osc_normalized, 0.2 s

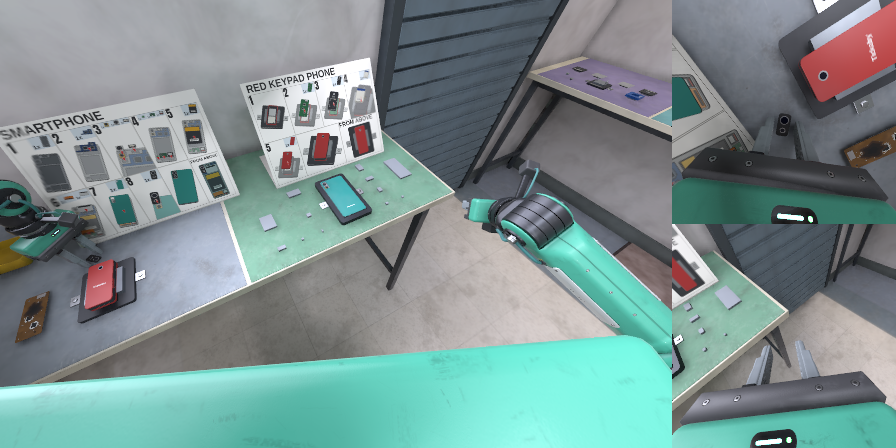R 510 -386 939, 75 -14 -65, -18 -98 1, 34. L 483 596 855, -2 -8 -100, -96 28 0, 29. Base. Camera 128 -5 1390, 61 -5 -79, -7 -100 0

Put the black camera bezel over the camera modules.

[0.000, 0.000, 0.000, 0.000, 0.000, 0.000, 0.37, 0.001, 0.004, 0.005, 0.003, 0.001, 0.000, 0.52, 0.000, 0.000, 0.000]
